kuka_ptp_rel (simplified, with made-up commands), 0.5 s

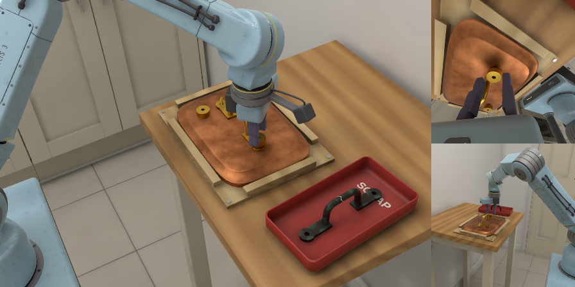R joints -32 43 -69 101 21 80 154, 541 -102 64, 0 0 -100, -73 -68 0, 33. Torso joints 374. Camera 198 -744 709, 29 69 -67, 89 -45 -8

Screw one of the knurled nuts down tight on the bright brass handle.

PTP_REL {A1 8.26, A2 -6.90, A3 14.97, A4 -3.92, A5 -9.83, A6 -4.78, A7 -35.83}
